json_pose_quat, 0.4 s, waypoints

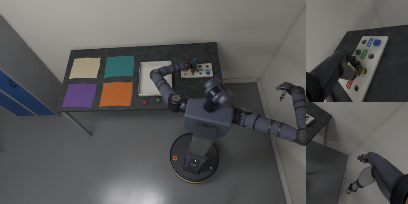R 374 -483 335, 0 0 -100, 100 0 0, 96, tips 15 -12 123, 21 106 124, 4 106 125, -13 107 122, -28 104 102. L 618 183 76, 1 -2 -100, -93 36 -2, 4, tips 14 -37 125, 24 -56 126, 7 -58 125, -10 -43 56, -22 -42 51. Base. Camera -574 76 1734, 42 21 -88, 27 -96 -9
{"right": {"position": [0.374, -0.483, 0.335], "rotation": [0.001, -0.707, -0.707, 0.000], "gripper": 0.096, "thumb": [0.015, -0.012, 0.123], "index": [0.021, 0.106, 0.124], "middle": [0.004, 0.106, 0.125], "ring": [-0.013, 0.107, 0.122], "little": [-0.028, 0.104, 0.102]}, "left": {"position": [0.618, 0.183, 0.076], "rotation": [0.001, -0.567, 0.823, -0.010], "gripper": 0.004, "thumb": [0.014, -0.037, 0.125], "index": [0.024, -0.056, 0.126], "middle": [0.007, -0.058, 0.125], "ring": [-0.010, -0.043, 0.056], "little": [-0.022, -0.042, 0.051]}, "base": [0.000, 0.000, 0.000]}

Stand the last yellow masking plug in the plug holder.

{"left": {"position": [0.616, 0.182, 0.066], "rotation": [0.004, -0.567, 0.823, -0.028], "gripper": 0.000, "thumb": [0.018, -0.053, 0.120], "index": [0.022, -0.046, 0.123], "middle": [0.006, -0.052, 0.123], "ring": [-0.011, -0.042, 0.056], "little": [-0.021, -0.041, 0.052]}, "base": [0.000, 0.000, 0.001]}
